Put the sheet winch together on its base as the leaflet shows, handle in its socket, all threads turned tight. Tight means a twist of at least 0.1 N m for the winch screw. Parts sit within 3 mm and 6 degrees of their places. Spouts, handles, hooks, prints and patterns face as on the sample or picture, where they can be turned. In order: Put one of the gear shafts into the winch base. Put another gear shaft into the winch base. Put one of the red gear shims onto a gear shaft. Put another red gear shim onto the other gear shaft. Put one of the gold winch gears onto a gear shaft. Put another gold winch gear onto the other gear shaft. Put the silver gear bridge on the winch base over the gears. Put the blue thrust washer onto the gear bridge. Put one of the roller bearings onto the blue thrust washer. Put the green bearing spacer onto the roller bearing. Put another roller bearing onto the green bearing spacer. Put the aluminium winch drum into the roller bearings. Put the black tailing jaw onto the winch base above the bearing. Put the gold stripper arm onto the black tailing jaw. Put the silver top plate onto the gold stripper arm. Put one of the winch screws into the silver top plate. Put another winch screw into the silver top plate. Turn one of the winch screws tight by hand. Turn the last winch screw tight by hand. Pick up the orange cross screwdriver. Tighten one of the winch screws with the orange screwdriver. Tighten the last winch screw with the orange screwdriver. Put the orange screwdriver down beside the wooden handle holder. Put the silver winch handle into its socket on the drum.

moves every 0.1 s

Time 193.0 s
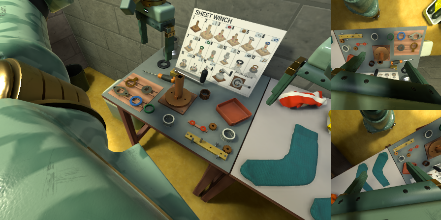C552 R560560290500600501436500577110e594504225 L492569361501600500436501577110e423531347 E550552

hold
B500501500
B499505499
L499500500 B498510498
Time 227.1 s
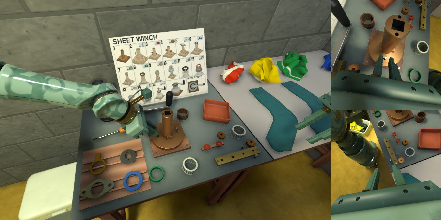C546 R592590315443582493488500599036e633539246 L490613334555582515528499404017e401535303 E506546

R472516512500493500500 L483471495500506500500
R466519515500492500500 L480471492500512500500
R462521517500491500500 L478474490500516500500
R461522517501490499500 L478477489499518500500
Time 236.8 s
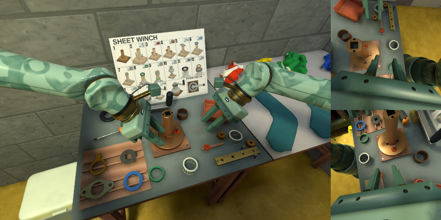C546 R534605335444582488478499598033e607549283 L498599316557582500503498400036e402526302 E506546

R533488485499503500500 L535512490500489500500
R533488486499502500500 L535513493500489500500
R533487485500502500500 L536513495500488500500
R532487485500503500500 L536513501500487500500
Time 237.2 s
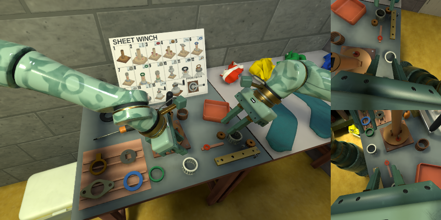C546 R548600329443582491482499598033e618546272 L514605313556582509519498402036e418529309 E506546

R533487485499503500500 L535513508500487500500e536518510
R533488485499503500500 L531514515500487500500e534517507
R533488486 L528514521500487500500e531517505
R533488485500502500500 L524517522501489500500e527518503
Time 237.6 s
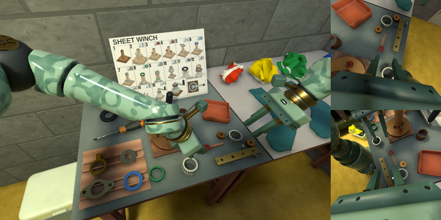C546 R563594322443582493487499599033e626543261 L528611318553582519537498407036e433537312 E506546

R533487486500503500500 L519519519501492500500e523519501
R531488486500503500500 L513517513500495500500e516516500
R528489487499503500500 L507514507e509512500
R522492490 L502509503e504507500
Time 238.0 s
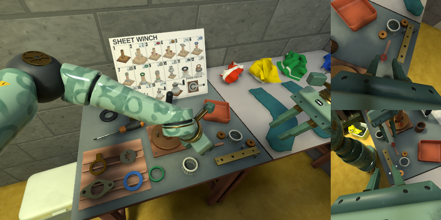C546 R577589316442582496491499600033e632541250 L535618324552582524544498410036e441543312 E506546

R515494493 L500503501
R508496496500501499500
hold
R500500500500500500500
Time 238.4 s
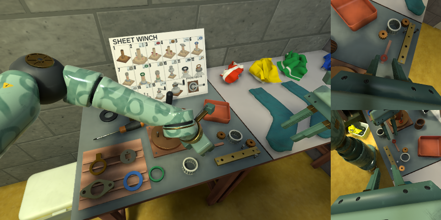C546 R581587315443582496493499600033e633540247 L535619324552582524544498410036e441544312 E506546

hold
hold
hold
L502503502
L505507504501499500500
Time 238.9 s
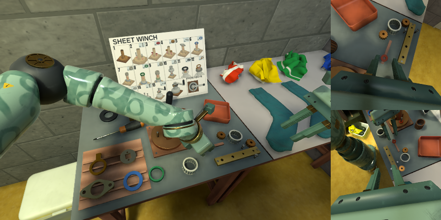C546 R581588315443582496492499600033e633540247 L535619324552582524544498410036e441544312 E506546

L506511504
L506513504
L504512503
L501508501
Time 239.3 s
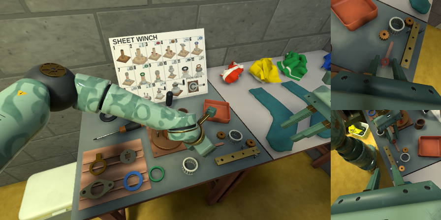C546 R581588315443582496492499600033e633540247 L538625327551582525544499410036e444548312 E506546

L500504500
hold
hold
hold
L500499499500500500480
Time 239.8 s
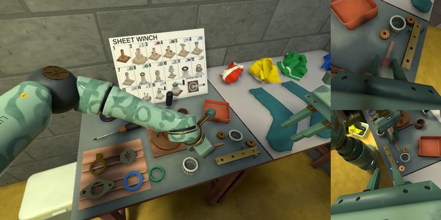C546 R581588315443582496492499600033e633540247 L538626327552582525545499410036e445549312 E506546

hold
hold
hold
L499496500
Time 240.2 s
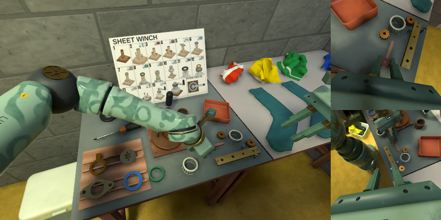C546 R581588315443582496492499600033e633540247 L538626327551582525545499410023e445549311 E506546

L499491500
L497485496
L492479490
L485478484500502500500e484480501
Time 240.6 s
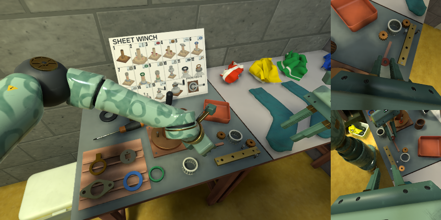C546 R581588315443582496492499600033e633540247 L535619324552582525544499410023e442545312 E506546

L477482478500503500500
L471486477500503500500
L466489481500503500500
L464490488499504500500
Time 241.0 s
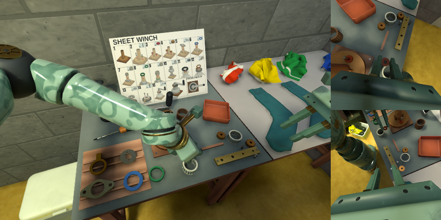C546 R581588315443582496492499600033e633540247 L522613316553582523540499408023e430540312 E506546

L461491495499504500500e462486493
L460492501500503500500
L461493508500503500500
L462494514500503501500
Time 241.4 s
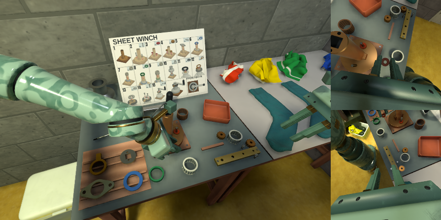C546 R581588315443582496492499600033e633540247 L506610317554582520536499407023e413534308 E506546

L464494519500503501500e471481486
L470493524500504500500
L477493530500504500500e485488491
L485497531500503500500e492500496
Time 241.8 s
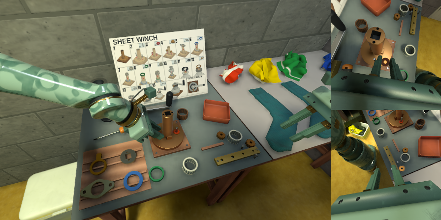C546 R581588315443582496492499600033e633540247 L494607329555582517530499405023e403528303 E506546

L492503526500502500500
L497509517500502500500
L500513508
L501511502
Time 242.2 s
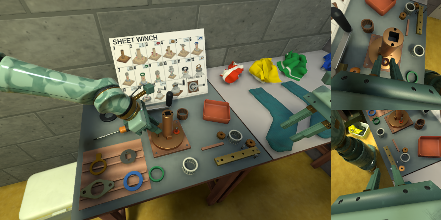C546 R581588315443582496492499600033e633540247 L493612335556582515528498404023e403531303 E506546

hold
hold
hold
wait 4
L500501499
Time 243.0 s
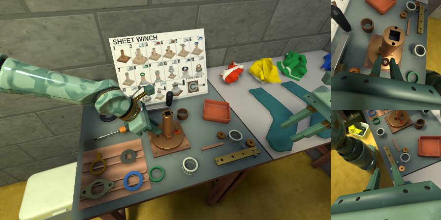C546 R581588315443582496492499600033e633540247 L493612335556582515528499404023e404532304 E506546

L501502500
L501504500
L501504500500500501500
L501504500
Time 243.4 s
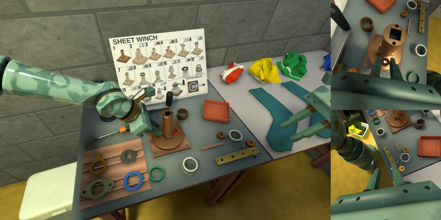C546 R581588315443582496492499600033e633540247 L493614335555582515528499404023e404533304 E506546

L501504500
L500505500
L500505500
L500505500
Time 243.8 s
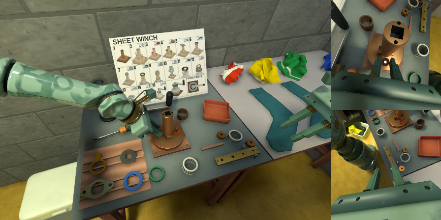C546 R581588315443582496492499600033e633540247 L494616335555582515528499404023e405534305 E506546

L500504500
L500504499
L500505499
L499505500
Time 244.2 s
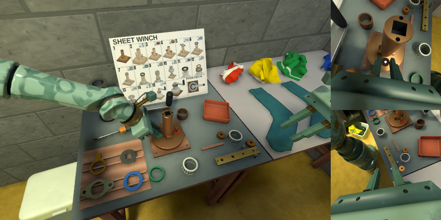C546 R581588315443582496492499600033e633540247 L494618335555582515528499404023e406535305 E506546

L499504500
L500504499
L500505499
L500505500
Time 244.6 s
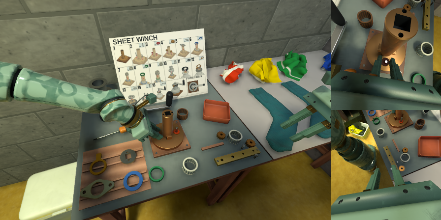C546 R581588315443582496492499600033e633540247 L494620335555582515528499404023e406537305 E506546

L500504500
L500504499
L500504499
L500503499
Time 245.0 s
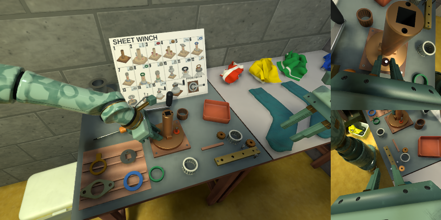C546 R581588315443582496492499600033e633540247 L494622335555582515528499404023e406538306 E506546

L500500500
hold
hold
hold
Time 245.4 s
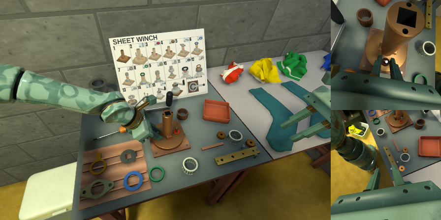C546 R581588315443582496492499600033e633540247 L494622335555582515528499404023e406538305 E506546

hold
hold
L500500499500500500510
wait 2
L500500499
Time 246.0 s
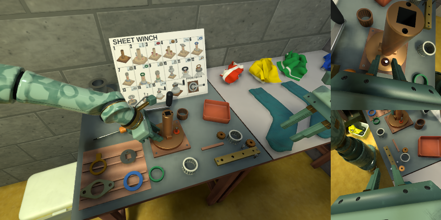C546 R581588315443582496492499600033e633540247 L494622335555582515528499404032e406538305 E506546

R500500500500501500507 L499499499
R499502501500504500500 L496495498
R499505502500508500500 L492489497
R498508504500513500500 L487482496500501500500
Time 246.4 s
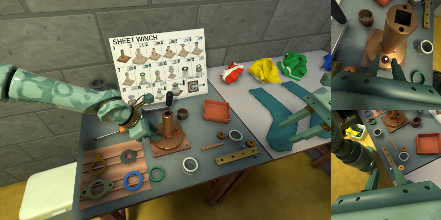C546 R581590316443582501501500600040e633541246 L491619334555582515528499404033e404536304 E506546

R498510505500517500500 L482476494500504500500
R498511505500518500500 L479472492500509500500
R498511505501518500500 L478471490500514500500
R499512506501519500500 L479471490500517500500
